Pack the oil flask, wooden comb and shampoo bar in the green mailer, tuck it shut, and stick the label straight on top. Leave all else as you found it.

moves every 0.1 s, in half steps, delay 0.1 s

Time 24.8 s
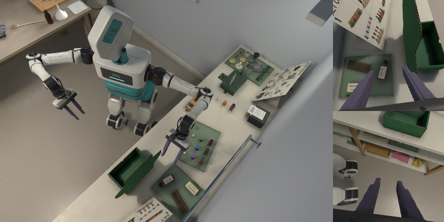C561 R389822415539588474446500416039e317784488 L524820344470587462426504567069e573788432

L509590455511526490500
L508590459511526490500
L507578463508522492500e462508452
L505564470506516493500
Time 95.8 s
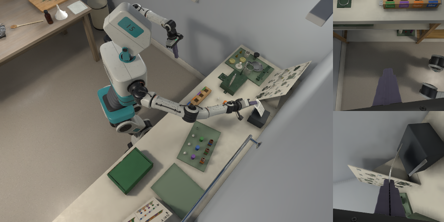C561 R677834456587532537460590517000e552787405 L542836555526595482444500417000e464781611

R478498507500494500500
R458498512500488500500
R438496520500484500500
R417494527502478500500
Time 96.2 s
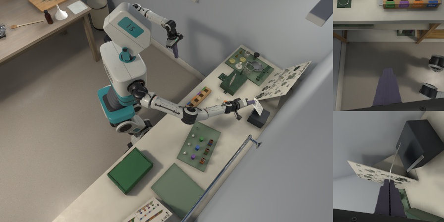C561 R672833458585532541459590515000e550787401 L542836555526595482444500417000e464781611

R402496532502474499500
R395494534502472499500
R394492536502470499500
R394492538502470499500
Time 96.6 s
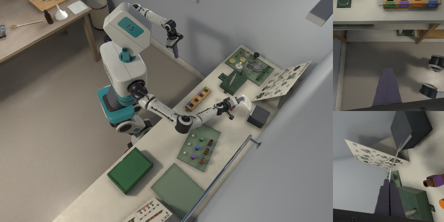C561 R648832465576531557457590508000e538788384 L542836555526595482444500417000e464781611

R394496538502468500500
R395492542502466500500
R395492549502464499500
R398494555502462499500
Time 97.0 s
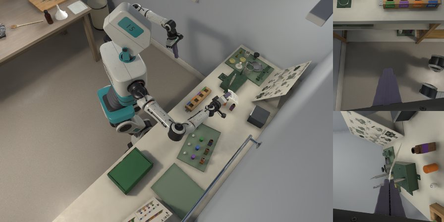C561 R625831474560530574457590499000e530791376 L542836555526595482444500417000e464781611

R401496560502458499500
R403494567502454499500
R406494572502454499500
R413494578504452499500
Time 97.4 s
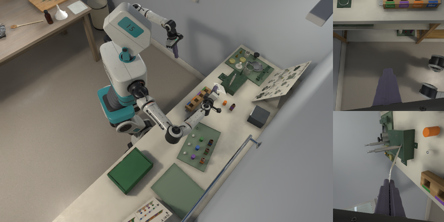C561 R604829488534528590461591487000e530792376 L542836555526595482444500417000e464781611

R418496581504448499500
R420496583502448499500
R422496582502448499500
R426496577502450499500
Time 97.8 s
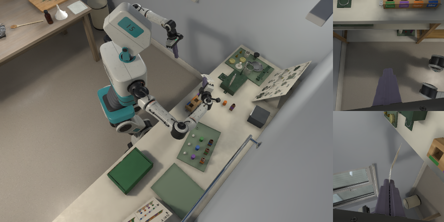C561 R585828506498525597469592476000e541793387 L542836555526595482444500417000e464781611

R433498570504456499500
R450498560502466499500
R469498550502476500500
R487498538500486500500
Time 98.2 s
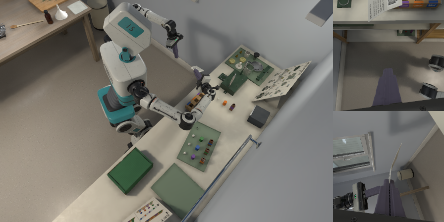C561 R572828521469523592478593469000e550795402 L542836555526595482444500417000e464781611

R500500525
R505498512
R503500503
hold
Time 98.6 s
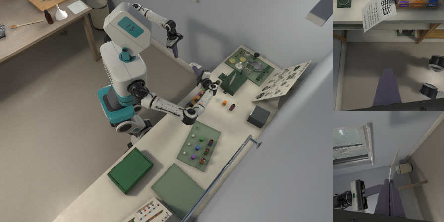C561 R572828526465523591480593468000e552795405 L542836555526595482444500417000e464781611

hold
R500500500
B500500497
B500500491
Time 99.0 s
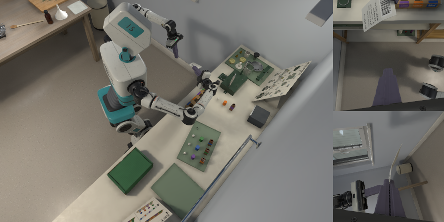C561 R572828526465523591480593468000e552795405 L542836555526595482444500417000e465781610

B500500485
B499500479
B499500473
L500500498 B500500467
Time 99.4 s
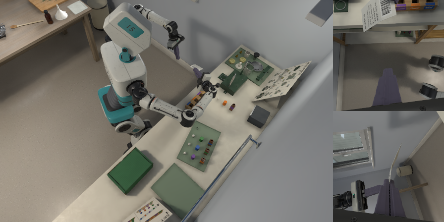C561 R574828519470523593478593469000e546795398 L545836550525595481440500420000e472781609

R500500498 B500500461
B500500456
B499500451
B499500446
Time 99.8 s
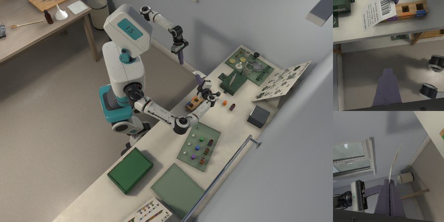C561 R577828502482523596474593473000e534795385 L553836536522595478430500428000e489781603

B499500442
R500500498 B500500438
L500500498 B500500433
B499500430
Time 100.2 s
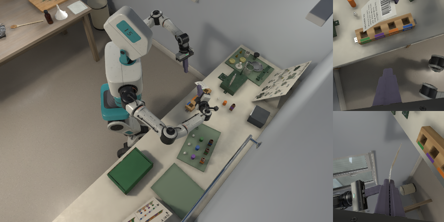C561 R578828476500523597470593478000e513795369 L560836514518595474418500442000e511781592

B499500427
B499500424
B499500422
B499500420
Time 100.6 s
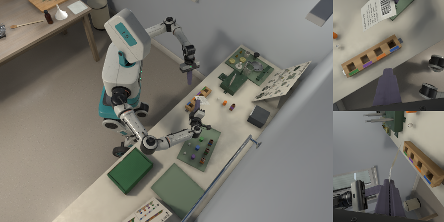C561 R572828445523523595465593485000e483795356 L564836486511595471407499463000e533781573

B499500418
B499500417
B499500417
B499500417
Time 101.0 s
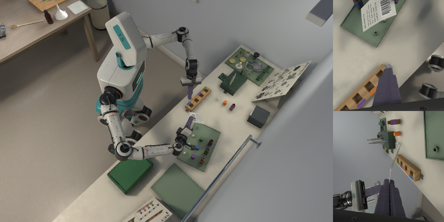C561 R557828413546523586463593495000e449795349 L560836455503595469401499487000e553781547

B499501418
B499501419
B500500420
B500500421
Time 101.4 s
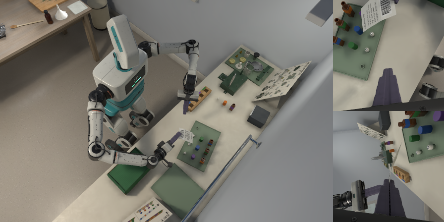C561 R535828387566523571463593504000e414795352 L548836426495595469401499513000e564781517

B499500423
B499500426
B499500430
B499500433
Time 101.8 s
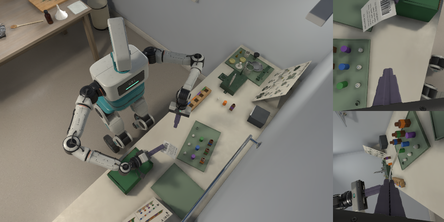C561 R509828367581523554465593513000e384795362 L531836403489595471407500536000e568781488

B500500437
B500500441
B499500446
B499500450
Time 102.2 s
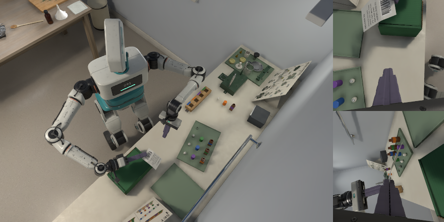C561 R485828357590523538468593519000e362795374 L514836387483595474415500553000e566781464

B500500455
R502500500 L502500500 B500500461
B500500467
B500500472
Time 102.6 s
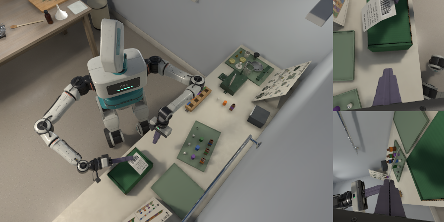C561 R468828352594523525471593524000e349795385 L500836378480595476423500564000e563781449

B500500478
B499500484
R502500500 L502500500 B499500490
hold
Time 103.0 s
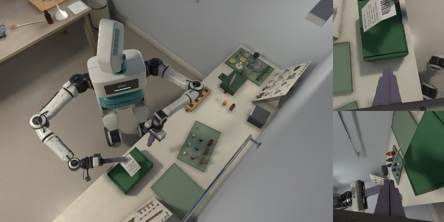C561 R460828351595523519472593525000e344795390 L493836375478595478427500568000e561781443

hold
hold
hold
R500500500
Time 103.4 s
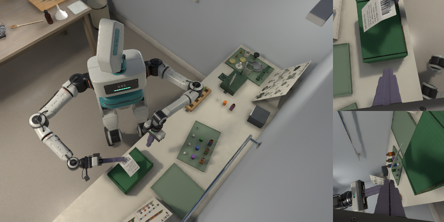C561 R460828351595523519472593525000e344795390 L493836375478595478427500569000e561781443

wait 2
R503506497
R508514492 L499500498
R513528489 L496502491
R514540487 L490506481
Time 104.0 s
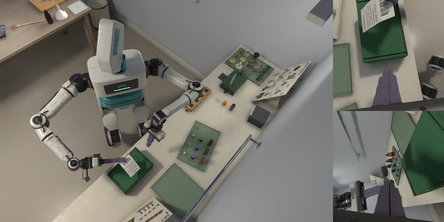C561 R461830350595523519472593525000e347797389 L493836375478595478427500569000e560782442

R506546493 L480512462
R498548501 L473518444
R490546508 L464524427
R487540511 L459526416
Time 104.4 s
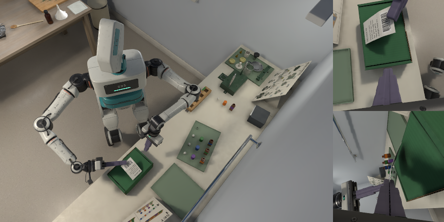C561 R462840349595523519472593525000e348802388 L488839365478595478427499569000e552783433

R487536511 L456528411498498500500
R487532511 L457528413
R490524508 L463524423
R495516505 L469520435
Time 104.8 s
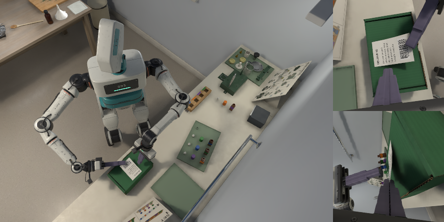C561 R459848351595523519472593525000e347805390 L479846346478595478427499568000e534787421

R497508503 L480522456498498500500
L490522475
L497522487
L499524496
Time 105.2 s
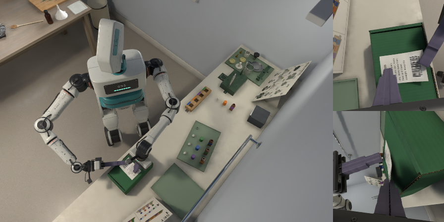C561 R458849352595523519472593525000e346806390 L475850338479595478426499568000e526789418

L500524498
L500518498
L500518498
hold
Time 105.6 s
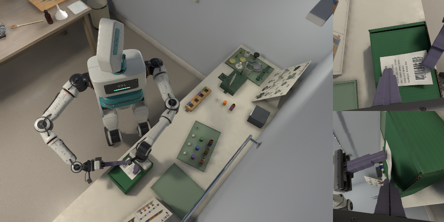C561 R458849352595523519472593525000e346805390 L475853337479595477426500568000e526790418

hold
R500502500500500500514
L500520498
hold
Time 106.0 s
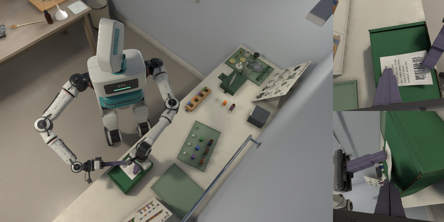C561 R458849352595523519472593525000e346806390 L475853337479595477426500568000e526790418

hold
hold
hold
R497500497
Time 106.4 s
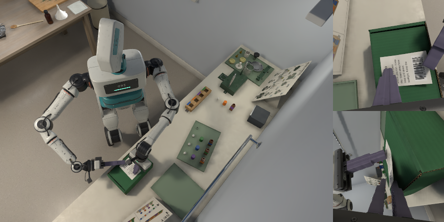C561 R458849352595523519472593525014e346806390 L475853337479595477426500568000e526790418

R489498495
R475496492
R460492488
R448486487502500499536
